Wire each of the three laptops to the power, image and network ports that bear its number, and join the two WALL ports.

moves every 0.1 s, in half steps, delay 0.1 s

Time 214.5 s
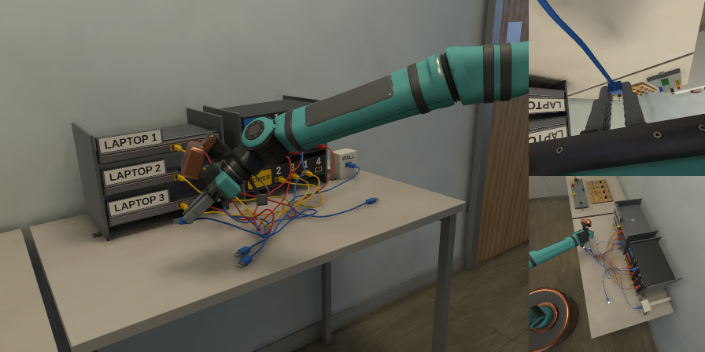C518 R454593474425564487517500401016

R615396596502544500500
R620414611502546500500
R620426620502546500500
R622438628502546500500
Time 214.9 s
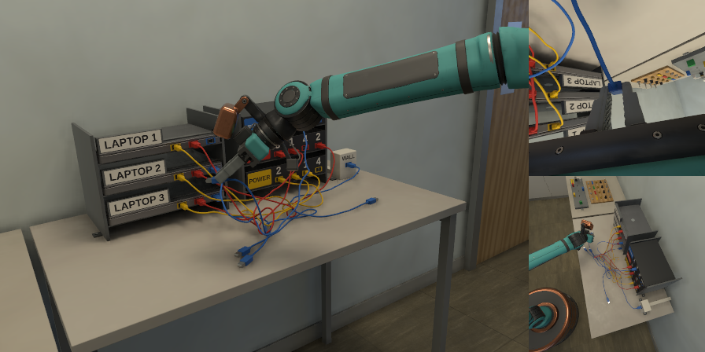C518 R472577489423564505494500400016

R621446635502546500500
R623454641502546500500
R622460643500546500500
R621468646500544500500
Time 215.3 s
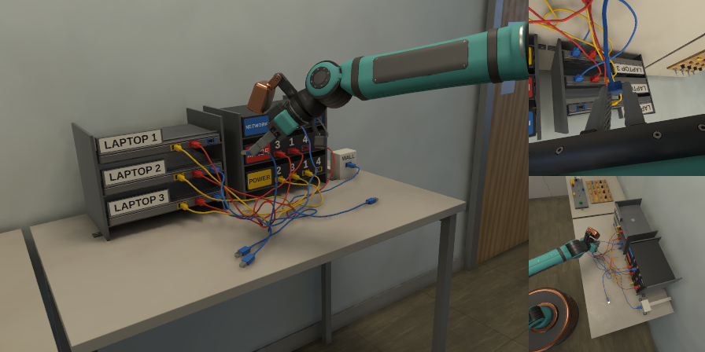C518 R491569511427564523469500405016

R619472649501544497500
R616476651502546499500
R615480653502546499500
R612484657502546499500
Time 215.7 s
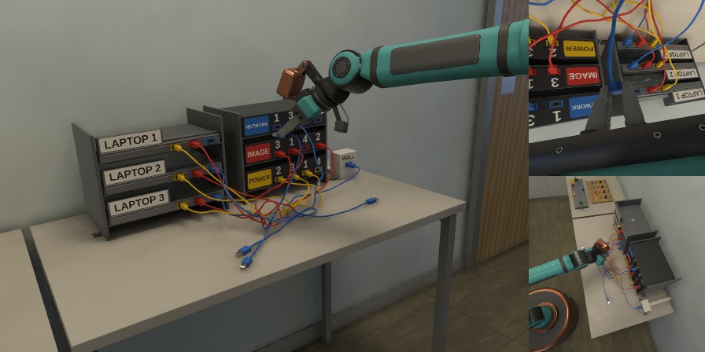C518 R510564534434564540448499415016

R607490659502546499500
R598496661502546499500
R585502659502546499500
R565510645501542499500
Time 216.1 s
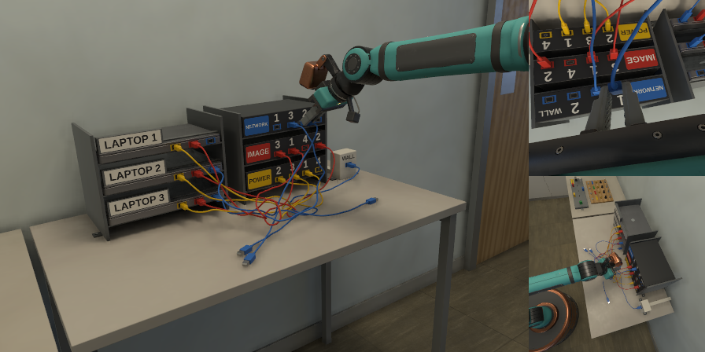C518 R526563559446564555428499430016

R542514626501536499500
R520520593501526498500
R501518566
R497514537
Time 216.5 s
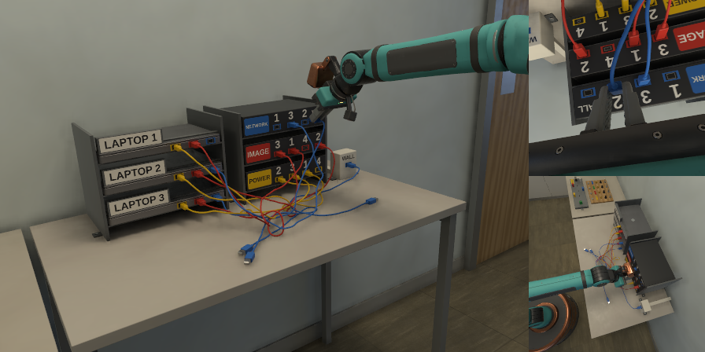C518 R533565578458564564416500445016

hold
hold
hold
hold
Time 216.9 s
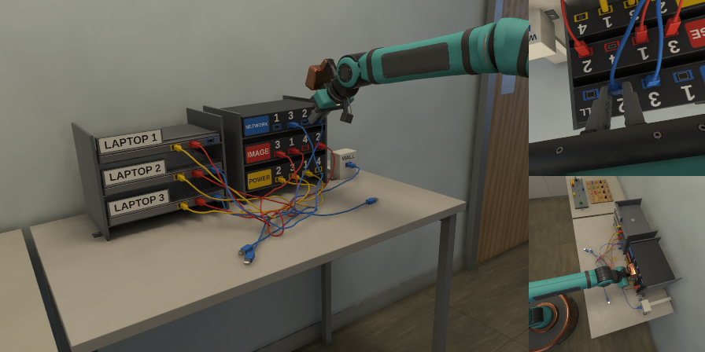C518 R532567582459564565416500446016

hold
hold
R498504503497502498500
R495510508495502497500
R491512513495502497500
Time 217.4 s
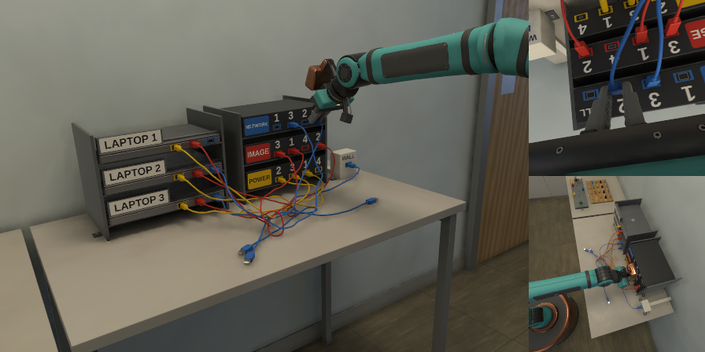C518 R532567582459565565415500447016

R490508515
R490500515
R490496515
R490496520
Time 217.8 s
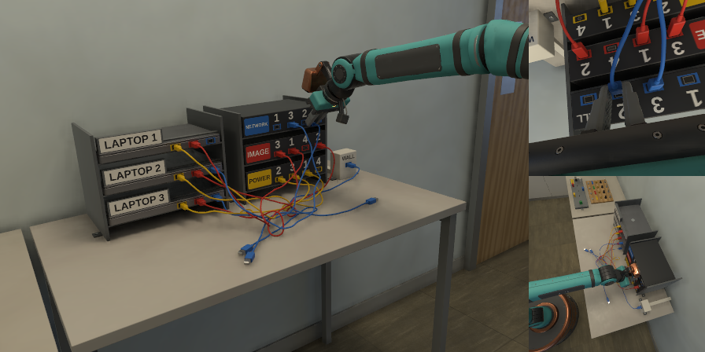C518 R530569585461566564415500447016

R488498523
R486500527
R484500525
R486500522
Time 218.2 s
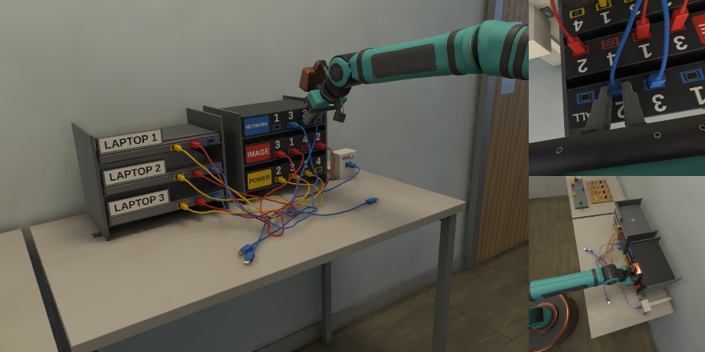C518 R529568587461567563415500447016

hold
R495500508
R499500502
R501500498
R504500498
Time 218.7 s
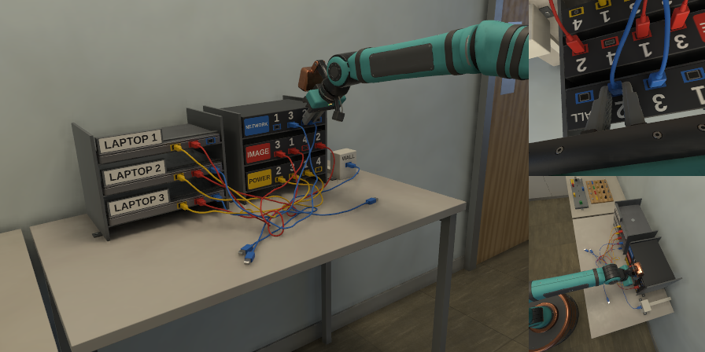C518 R528568588461568563415500447016

hold
hold
R503498499500500500512
hold
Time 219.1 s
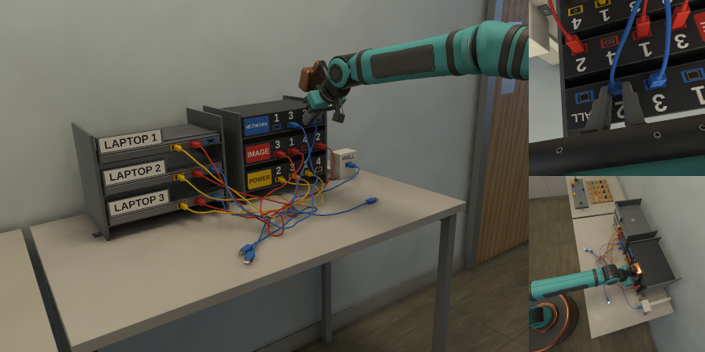C518 R528568588460566564415500447016

hold
R502496497
R503494495
R507486485
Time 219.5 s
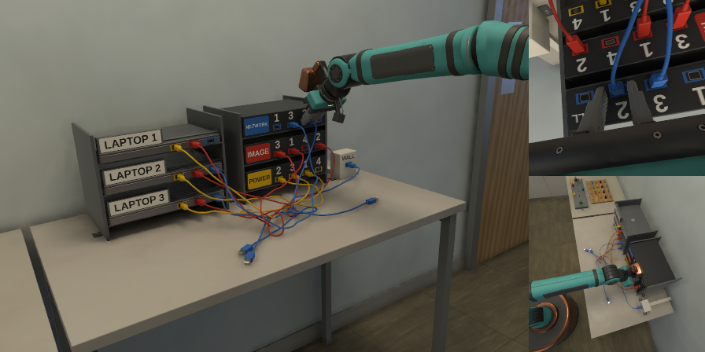C518 R528569588461566564415500447028

R511472471498500499503
R516456441497496498500
R516446411495492497500
R507450377493488496500
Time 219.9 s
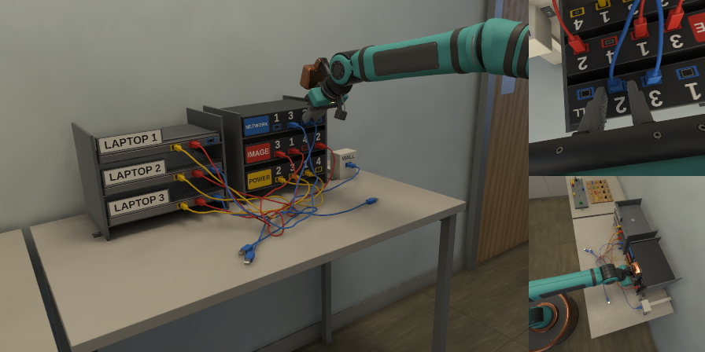C518 R529566584461567563415500447028

R496460352490486493500
R479482337488484492500
R469498334487482491500
R458514333487482491500
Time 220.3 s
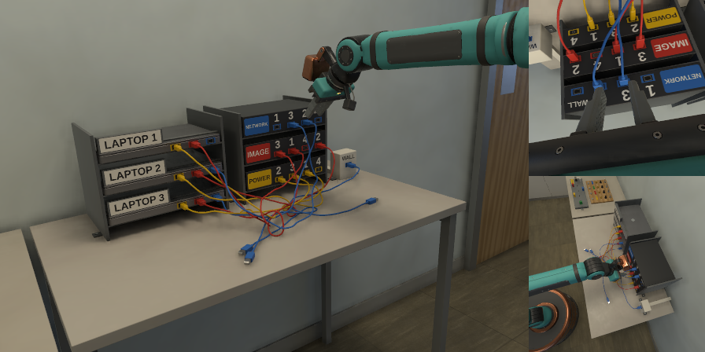C518 R529559563459571557419500441031

R453522335487480490500
R447530336488480490500
R446534338488480490500
R445540340488480489500
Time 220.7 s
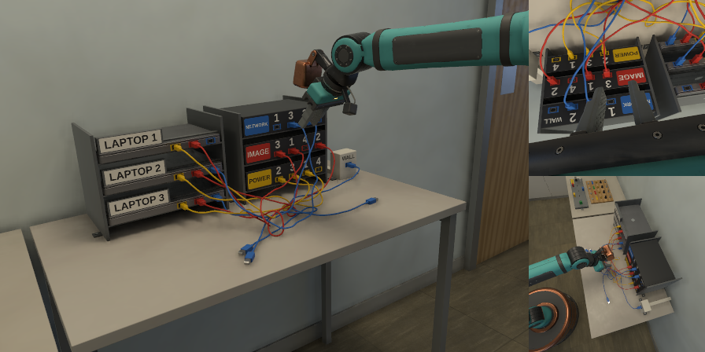C518 R522562537457576549426501433031

R441544342487480490500
R439546343487480490500
R439546346488480490500
R441548351489480488500
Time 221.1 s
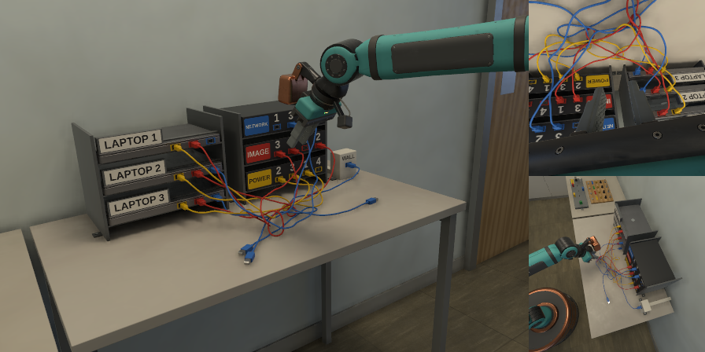C518 R513569512457581539433501426031

R444546361490482488500
R452540380491482489500
R460534402491484492500
R472524428492488493500
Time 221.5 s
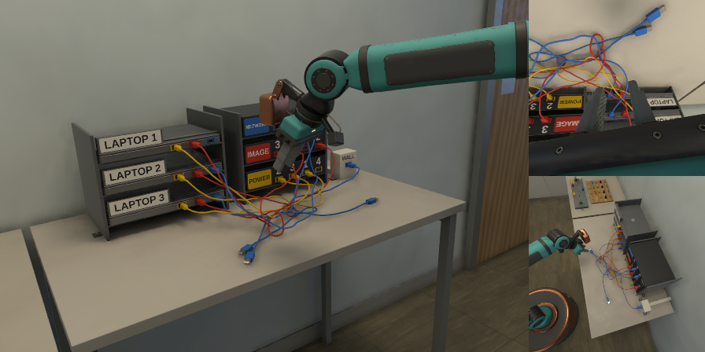C518 R504576490459586531441501419031

R483516451494490495500
R491508472
hold
hold
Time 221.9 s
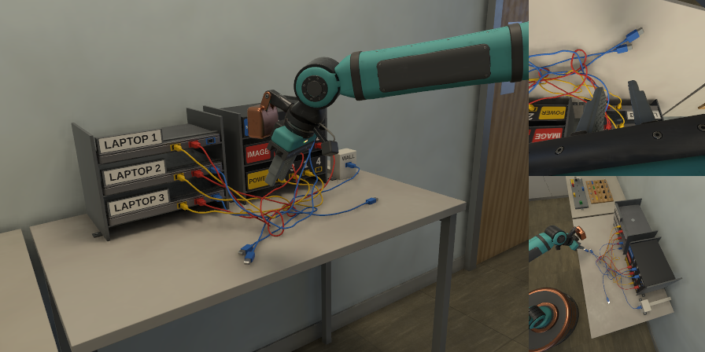C518 R500579480461588526446500416031

hold
R502498499
hold
R502498499500496500500
R501498497499490498500
R498502497498478497500
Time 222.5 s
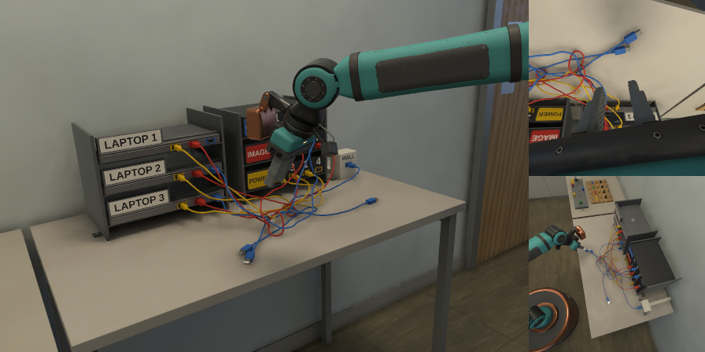C518 R500580480460588525447500415031

R492508495497462495500
R486516496498446492500
R482522496497430490500
R479526496497420488500
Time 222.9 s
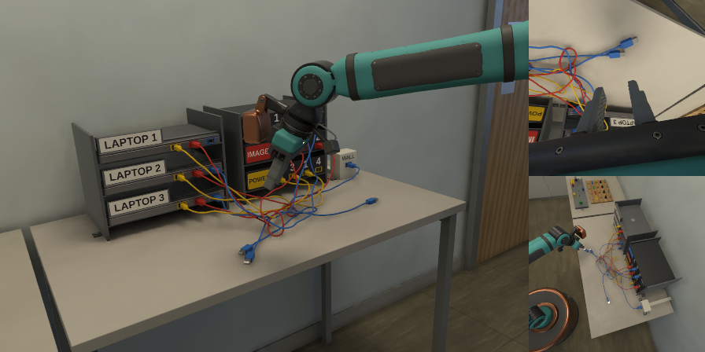C518 R498582479459590515466500406031

R478530496498414486500
R477534496499410486500
R476538496501408486500
R476540497503406486500
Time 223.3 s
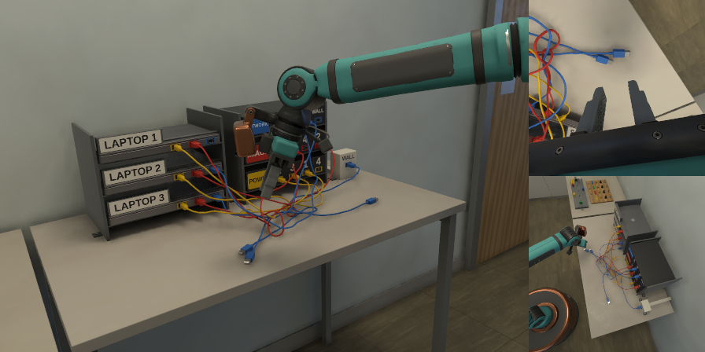C518 R494587479464593496512501401031

R476542497505406485500
R477546499507406485500
R477550498509406486500
R478554497509406489500
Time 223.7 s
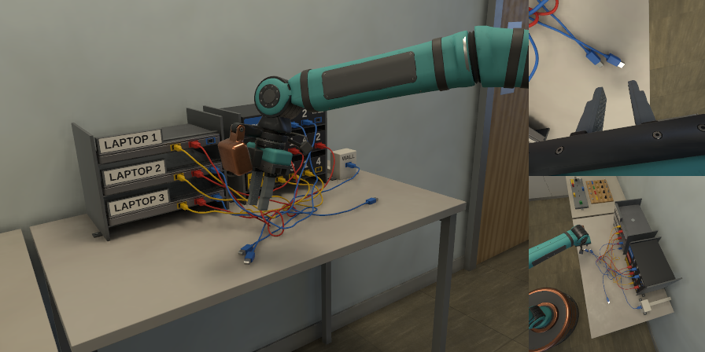C518 R490594479477596483560500420031

R480560496511410491500
R482562495510418494500
R485562493511430495500
R491556491507448496500
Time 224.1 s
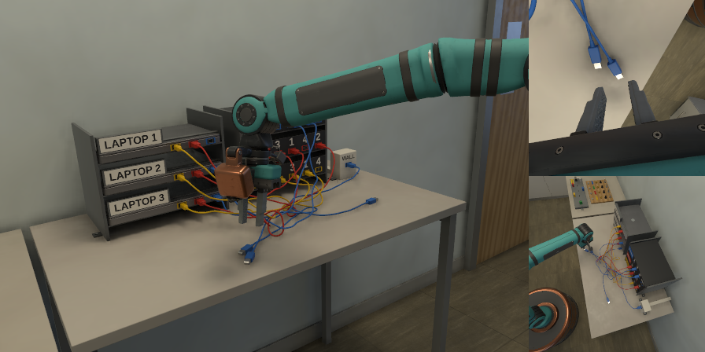C518 R486604478491598481591500458031

R496546491506466498500
R498532492
hold
R501506498
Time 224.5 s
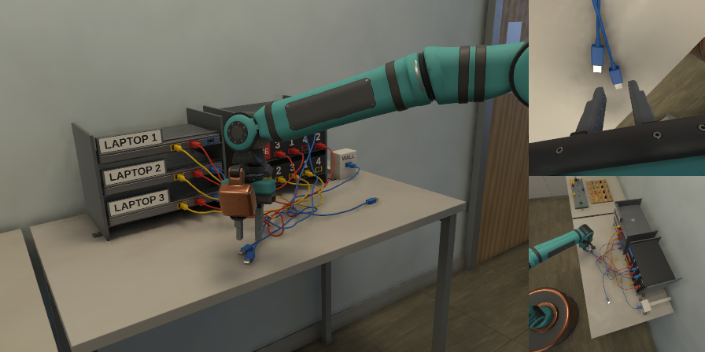C518 R485612477496598483597500476031

hold
hold
hold
R501512496
R500528492
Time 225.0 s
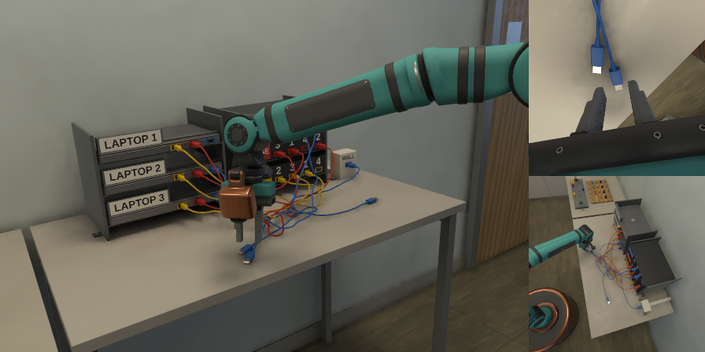C518 R485613477496598483597500476031

R500542490
R500544492
R501538496
R503530497
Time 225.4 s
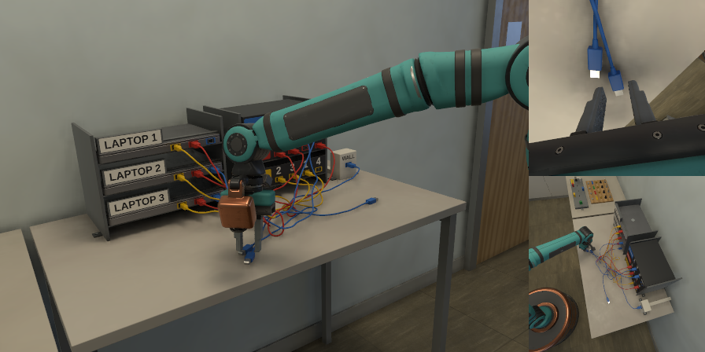C518 R484618476496598483597500476031

hold
R502506500500500502469
hold
R502498500
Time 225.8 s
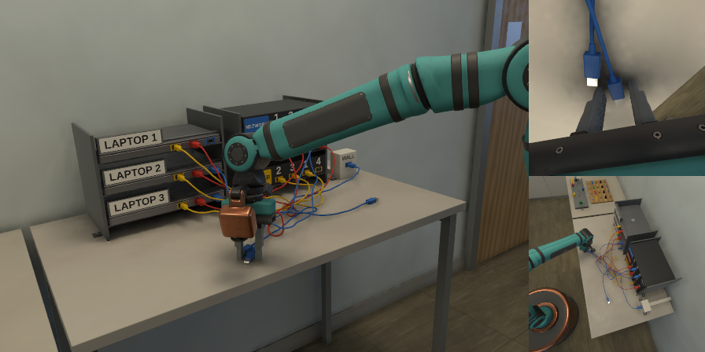C518 R485622476496598483597500476029

hold
R501496498500502500500
R494490493500510500500
R485482489500518500500
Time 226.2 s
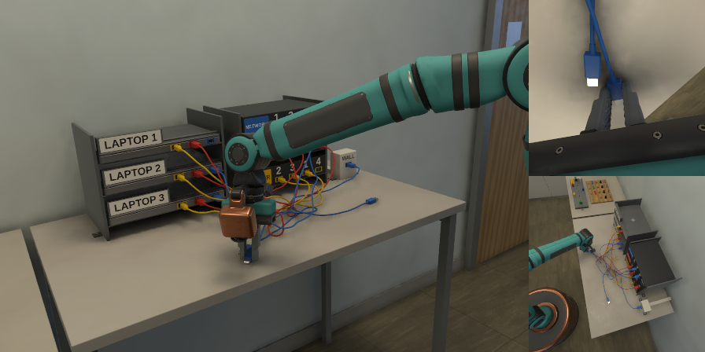C518 R484622476496598483597500476016

R473482484500528500500
R467486478500534500500
R460492475500540500500
R457496472500544500500
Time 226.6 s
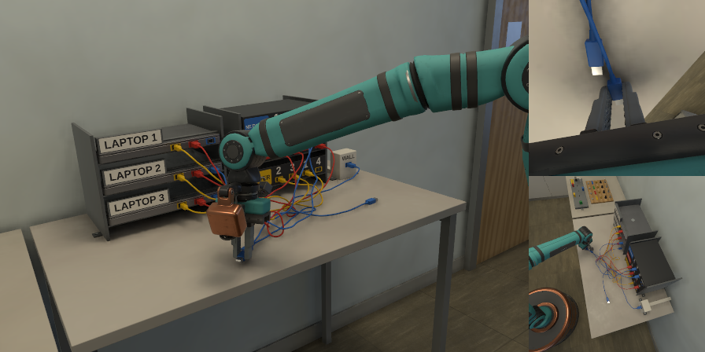C518 R480620473494599484592500462016

R455498472501548502500
R454498472501550502500
R453496473499550503500
R453496472498548501500
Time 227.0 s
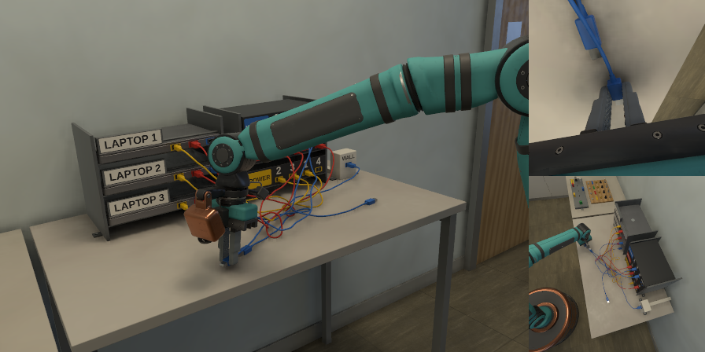C518 R473620469490599487579500439016

R457496473498544501500
R460498475500542500500
R465502479501536501500
R473508483500532500500
